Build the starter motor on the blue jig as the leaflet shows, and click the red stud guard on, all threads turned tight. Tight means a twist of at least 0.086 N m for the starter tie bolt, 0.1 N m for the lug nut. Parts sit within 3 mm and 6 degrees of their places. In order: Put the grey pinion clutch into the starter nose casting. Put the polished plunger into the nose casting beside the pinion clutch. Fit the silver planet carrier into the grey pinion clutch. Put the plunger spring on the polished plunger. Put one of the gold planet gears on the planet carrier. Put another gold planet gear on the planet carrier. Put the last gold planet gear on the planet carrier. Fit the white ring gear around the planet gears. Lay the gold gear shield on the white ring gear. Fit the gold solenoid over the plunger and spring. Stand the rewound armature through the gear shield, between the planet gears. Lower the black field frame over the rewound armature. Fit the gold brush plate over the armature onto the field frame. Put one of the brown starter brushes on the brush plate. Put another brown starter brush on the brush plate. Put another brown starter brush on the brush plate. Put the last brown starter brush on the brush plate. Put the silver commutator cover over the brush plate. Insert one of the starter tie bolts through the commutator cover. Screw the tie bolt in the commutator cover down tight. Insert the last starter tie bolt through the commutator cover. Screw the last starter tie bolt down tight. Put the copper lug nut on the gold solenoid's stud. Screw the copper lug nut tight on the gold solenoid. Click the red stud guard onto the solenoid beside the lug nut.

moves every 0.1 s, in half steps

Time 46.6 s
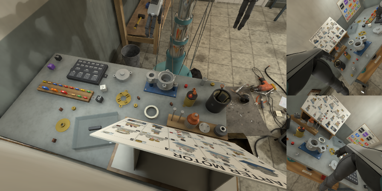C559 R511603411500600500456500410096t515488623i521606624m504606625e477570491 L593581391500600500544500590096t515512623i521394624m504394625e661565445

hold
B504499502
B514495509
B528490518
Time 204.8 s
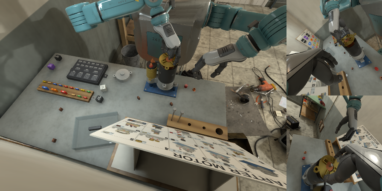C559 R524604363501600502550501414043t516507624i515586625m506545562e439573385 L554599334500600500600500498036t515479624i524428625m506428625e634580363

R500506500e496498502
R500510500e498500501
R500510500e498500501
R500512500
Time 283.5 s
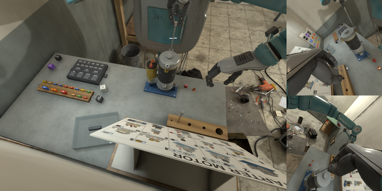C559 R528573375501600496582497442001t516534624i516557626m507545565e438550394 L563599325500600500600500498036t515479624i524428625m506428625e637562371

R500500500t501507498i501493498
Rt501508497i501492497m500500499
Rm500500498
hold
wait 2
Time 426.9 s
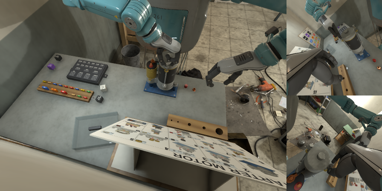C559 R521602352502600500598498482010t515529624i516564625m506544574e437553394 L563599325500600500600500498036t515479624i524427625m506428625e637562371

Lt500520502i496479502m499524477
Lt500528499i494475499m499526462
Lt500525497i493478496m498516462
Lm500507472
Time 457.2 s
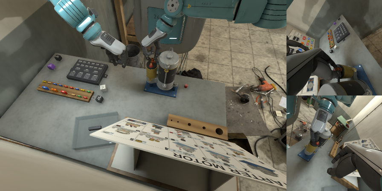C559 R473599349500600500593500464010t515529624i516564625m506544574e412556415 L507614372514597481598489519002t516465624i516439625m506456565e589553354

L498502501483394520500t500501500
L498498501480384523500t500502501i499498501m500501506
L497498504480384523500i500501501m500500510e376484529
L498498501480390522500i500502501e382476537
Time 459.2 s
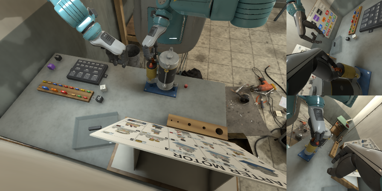C559 R473599349500600500593500464010t515529624i516564625m506544574e412555415 L507615372514597481570503571005t516467624i516438625m507456572e572552356

L498498501482408518500
L498500501491448509500t501496498i501505498
L499500498496482502500t502490496i502510497m500500497e480514505
L501500497t502485494i502515495
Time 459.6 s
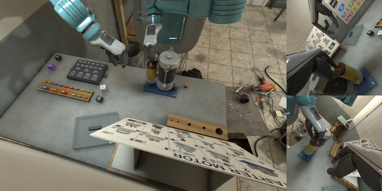C559 R473599349500600500593500464010t515529624i516564625m506544574e412555415 L507614372515597480524516596001t515465624i516440625m507456573e559553360

Li502513496m500500497
Lm500500497
L500500500502504499500m500500497
L500500500502508499500m500500497
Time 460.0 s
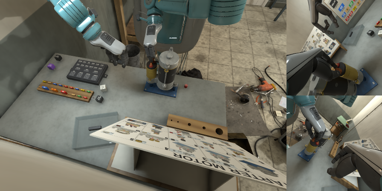C559 R473599349500600500593500464010t515529624i516564625m506544574e412555415 L507614372515597480525516595000t515464624i516441625m507456569e559553360

L499500498505538493500m500500497e530462498
L499502498512572485500
L502500499517600480500m500500497
L502500499520614478500
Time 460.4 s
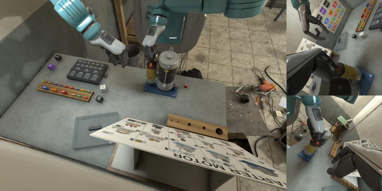C559 R473599350500600500593500464010t515529624i516564625m506544574e412555415 L506614372515597480557508582000t515464624i516441625m507456566e572547357

L502500499519614479500m500500497
L500500500517606480500
L500500500513578487500t500493498i501506498m500500499
L500500500506538495500t499500500i500501500m500500501
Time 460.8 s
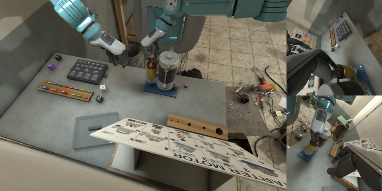C559 R473599349500600500593500464010t515529624i516564625m506544574e412555415 L507614372514597481598489515001t516464624i516441625m507456563e589549355

L500502500499488503500t499501500i500499500e496514497
L501502502492436511500t499501500i500498500e464522496
L501502502485402519500t500501500i500498500m500500501
L498502501481386521500t500502500i500498500
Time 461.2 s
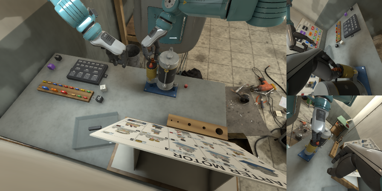C559 R473600349500600500593500464010t515529624i516564625m506544574e412556415 L507615372514597481588496547004t515466624i516438625m507456564e583552355

L497498499480382523500t500495500m499501510e378490524
L498498501480386522500t500495500e377484536
L500498500483414515500t500497500i500499500e409508528
Lt501495498i500504499m500499502e458526510
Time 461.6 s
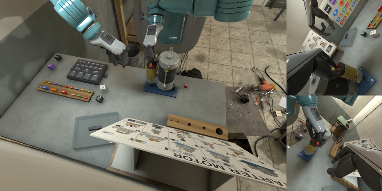C559 R473599350500600500593500464010t515529624i516564625m506544574e412555415 L507614372515597480531515594003t515465625i516437625m506457574e561552360

L501502497501508497500t501494497i500507498m500499498e509526491
L501500497508556489500t501492497i501508498m500500497
L499500498514590484500t501491497i501507498m500500497
L501500497519612479500t500490497i501507498m500500497
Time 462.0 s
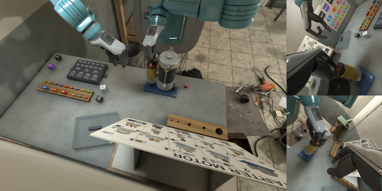C559 R473599349500600500593500464010t515529624i516564625m506544574e412555415 L507615372515597480550510586001t515464624i516440624m506456572e570554356

L502498499520618477500t500489497i501508498m500500497
L500498500519612479500t501488496m500500497
L499498498514594484500t500493497i501506498m500500499e564498499
L499498498508556494500t500499499i500502499m500500501
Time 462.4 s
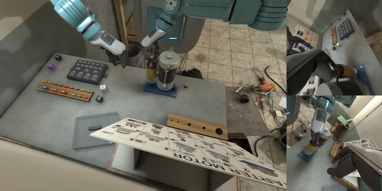C559 R473599349500600500593500464010t515529624i516564625m506544574e412555415 L507615372514597481598489518001t516464624i516440625m506456568e589553354

L498500501501506502500t499501500i500499500m500500502
L499500503494450510500t499501500e472512498
L499502503488410515500t499501500i500498500
L498500501483388520500i500499500
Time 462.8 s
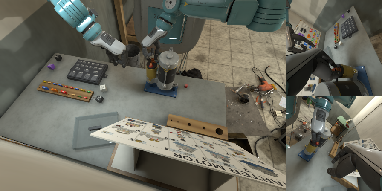C559 R473599349500600500593500464010t515529624i516564625m506544574e412555415 L507615372514597481591495542003t516466624i516438625m506456570e585555354

L497498499480382523500t499498501i499497501m500500504e385502516
L498498501480386523500t500499500i500499500e379476532
L500500500482402518500t501493498i501505499m500500502
L500498500487444509500t502488495i502512496m500500497
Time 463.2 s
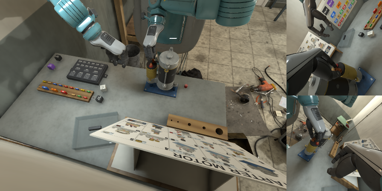C559 R473599349500600500593500464010t515529624i516564625m506544574e412555415 L507614372514597481534514593003t515465624i516438625m506456574e562553359

L500500500498492501500t502486495i502513496e489494505
L501500497507544492500m500500497e540456495
L501500497512582485500t501487496m500500497e584468480
L502500499516608478500m500500497
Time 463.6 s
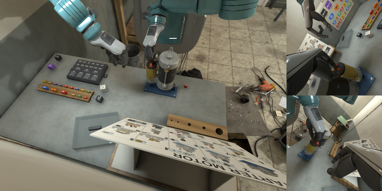C559 R473599350500600500593500464010t515529624i516564625m506544574e412555415 L507615372514597480553509584000t516464624i516441624m506456570e568549358

L502500499520616477500m500500497
L499498498519614479500m500500497
L500498500516604483500t501490496i501509497
L500498500511568490500t500496499i500503499m500500501e545496500
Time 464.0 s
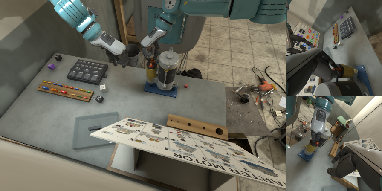C559 R473599349500600500593500464010t515529624i516564625m506544574e412555415 L507615372514597481597490522000t516463624i516440624m507456566e588550355

L500500500505522497500t499500500i500499500
L500500500496466504500t499501500e482522496
L500500500487420513500i500499500
L498500501482394522500
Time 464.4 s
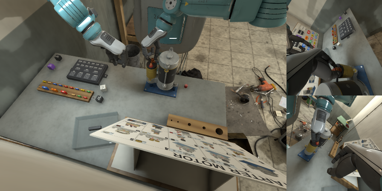C559 R473599349500600500593500464010t515529624i516564625m506544574e412555415 L507615372515597481593493536003t515465624i516438624m507456568e586552354

L498500501480384523500i499496501m500500507e387494517
L498500501480384523500t500499500i499498501e374488530
L498498501481392521500t501493498i501505499m500500503
L498498501487428513500t502487496i502512496m500500497
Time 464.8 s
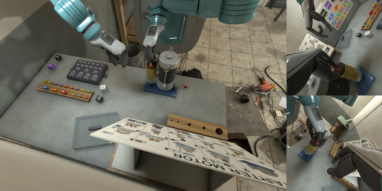C559 R473599350500600500593500464010t515529624i516564625m506544574e412555415 L507614372514597481538513592003t515465624i516437625m507456574e563552359

L500500500494468505500t502485495i502513496
Lm500500497
Lm500500497
Lm500500497
Lm500500497
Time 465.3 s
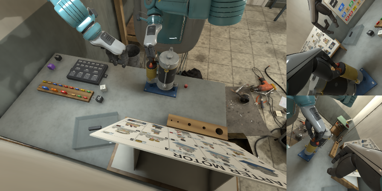C559 R473599349500600500593500464010t515529624i516564625m506544574e412555415 L507615372515597480524516596000t515463624i516440624m507456568e559553360

L499500498499504498500m500500497
L499500498503522496500e517480498
L499500498510556488500m500500497e551462490
L501500497516588483500
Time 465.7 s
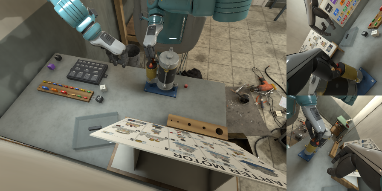C559 R473599350500600500593500464010t515529624i516564625m506544574e412556415 L507615372515597480542512590000t515463624i516440624m507456565e564550359

L501500497519610479500
L502500499519616479500m500499499
L500500500517610480500
L500500500516596483500t500490497i501507498e568502497
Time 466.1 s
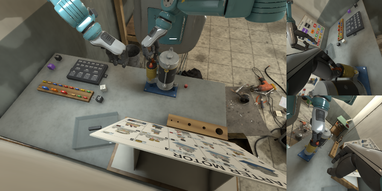C559 R473599349500600500593500464010t515529624i516564625m506544574e412556415 L507615372515597481593493536000t516463624i516440624m507455563e585549355

L500500500511560490500t500497499i501503499
L500500500502516499500t500501500i500499500m500501501
L500502500493460508500t500501500i500499500e486522494
L500502500488418515500t500501500i500499500
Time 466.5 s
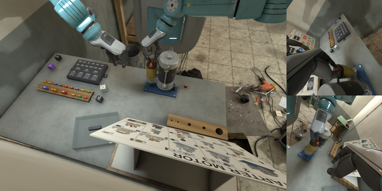C559 R473599349500600500593500464010t515529624i516564625m506544574e412555415 L507615372514597481597490521002t516465624i516438624m507456564e589550355

L498500501484392522500
L496500502480382523500t499499500i499497501m499500511e382500515
L496498502480384522500t499499500i499498501e371492529
L500498500480396519500t500493498i501505499m499500507
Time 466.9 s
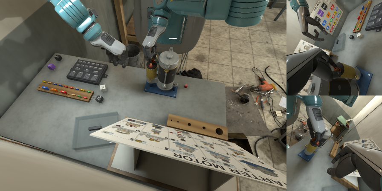C559 R473600349500600500593500464010t515529624i516564625m506544574e412556415 L507615372514597481561506579004t516466624i516436625m506457569e568552357

L500496500488436511500i501506498m500500498
L500500500495482503500
L499500498505534493500t500493498i500505499e527460500
L501500497512576485500t501492498i500505499m500500497
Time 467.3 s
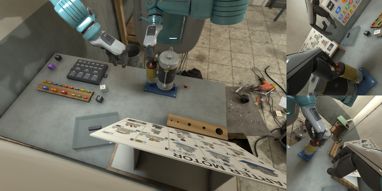C559 R473599349500600500593500464010t515529624i516564625m506544574e412555415 L506615372515597480536514592001t515464624i516439624m506457570e562551360

L502500499517604480500t501491497i501506498m500500497
L502500499519616479500t501489497i501507498m500500497
L501498497519614479500i502509497m500499498
L499498498517606480500t500489496m500500498
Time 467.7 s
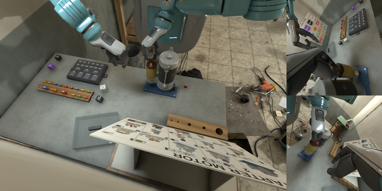C559 R473599349500600500593500464010t515529624i516564625m506544574e412555415 L507615372515597481590495542000t516463624i516440624m506456567e584548356

L499498498512576487500t500495498i501504499m500500499
Lt499500500i499500500m500501501
L500500500498482505500t499501500i500499500e497522495
L500502500490432512500t499501500i500498500e463526494
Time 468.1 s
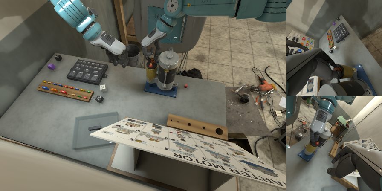C559 R473599349500600500593500464010t515529624i516564625m506544574e412555415 L507614372514597481598489516002t516465624i516439624m506457567e589550355

L498502501485400519500i500499500
L496498502480384523500
L497498504480384523500t499500500i499497501m500499507e378494524
L498498501481388521500t500493498i500503499m500499506e380488534
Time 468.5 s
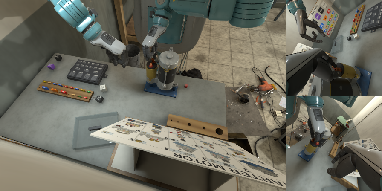C559 R473599349500600500593500464010t515529624i516564625m506544574e412555415 L507615372514597481560507580004t516466624i516437625m506457569e571552356

L499500498485416514500t501487496i501510497m500499501e412510526
L500500500492462506500t501484495i502513496m500500497e459524512
L502500499501514497500t502486495e509490500
L501500497510562488500m500500497e557462489
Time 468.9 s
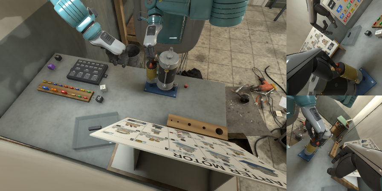C559 R473599349500600500593500464010t515529624i516564625m506544574e412555415 L506615372515597480528515595000t514463624i516440624m507456570e561553359

L501500497515594481500m500500497
L501500497518612478500m500500497e616484477
L501500497518616478500m500500497
L500498500517610480500e595496492
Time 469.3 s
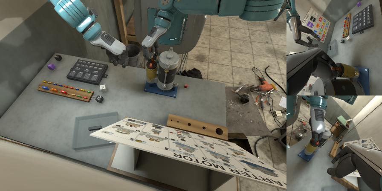C559 R473599349500600500593500464010t515529624i516564625m506544574e412556415 L507615372515597481587496550000t516463624i516440624m507456566e582548356

L500498500515590486500t500491497i501507498
L498500501510552493500t500498500i500502500m500500501
L498500501503504501500t499501500i500499500e505512497
L500502500493450508500e477522494
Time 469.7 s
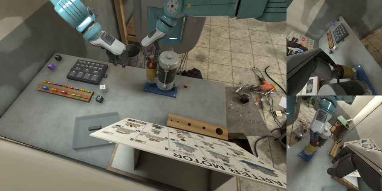C559 R473599349500600500593500464010t515529624i516564625m506544574e412555415 L507615372514597481599489513002t516465624i516439624m507456566e590549355

L500502500486410516500t500500499m500500501
L498500501481390521500
L498498501480384523500t499502500i499496501m499500508e381492522
L498498501480386523500t500495499i500502500m499500507e376488534
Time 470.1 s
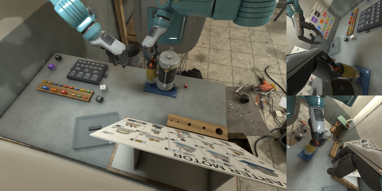C559 R473599349500600500593500464010t515529624i516564625m506544574e412555415 L507615372515597481574502567003t515466624i516438624m507456567e573551356

L498498501480400519500t501489497i501509498m500500502
L500500500488440511500t502485496i502514496m500500497
Lt502487496
L501500497500496500500t502487496m500500497
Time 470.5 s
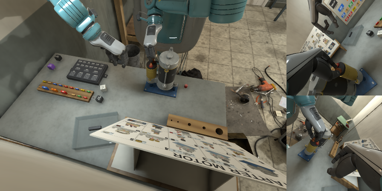C559 R473599349500600500593500464010t515529624i516564625m506544574e412555415 L507615372514597480525516595000t514463623i516440624m506457570e559552360

Lt502486495m500500497
Lt502489497i501507498m500500497
L500500500499502498500t502493498i500504499m500500497e499508498
L500500500499506498500t502491497i500506498m500500497e507514492
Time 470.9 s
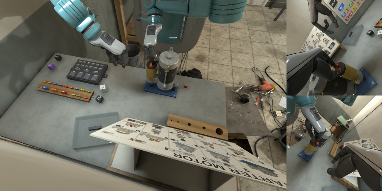C559 R473599349500600500593500464010t515529624i516564625m506544574e412555415 L507615372515597480525516595000t515463624i516439625m506456566e559552360

L501502497504530494500t502489496i501508497m500500497e527492491
L501502497512566487500t502494498i501503499m500499498
L501502497517596480500t502492498i501504499
L501502497519614479500t502491497i501506498m500499499e621486477
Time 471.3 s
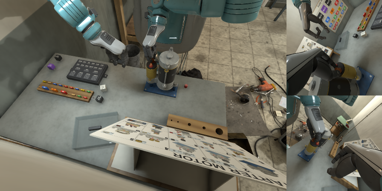C559 R473599350500600500593500464010t515529624i516564625m506544574e412555415 L507615372515597480562506579001t516463624i516439624m506456563e571550357

L501500497519618479500t501489497i501508498
L502500499519614479500t500488496i501509497
L499500498515586486500t500494498i501505499e556488501
L497500499508544494500t499501500i500501500
